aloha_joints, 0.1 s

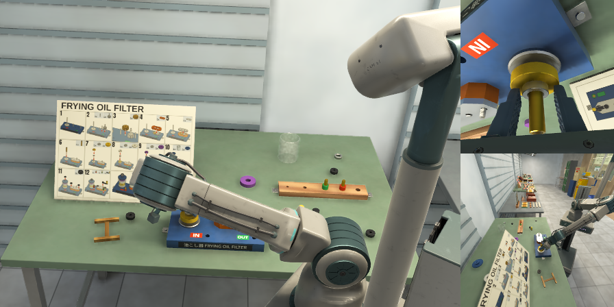R joints -34 67 -55 102 29 29 65, 585 -157 77, 4 -57 -82, 100 7 0, 36. Torso joints 599. Base. Camera -194 785 1060, 47 -70 -54, -81 -58 4
[-0.600, 1.162, -0.952, 1.772, 0.509, 0.506, 1.129, 0.33, 0.599, 0.000, 0.000, 0.000]

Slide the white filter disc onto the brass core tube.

[-0.599, 1.162, -0.951, 1.772, 0.510, 0.505, 1.128, 0.38, 0.599, 0.000, 0.000, 0.000]
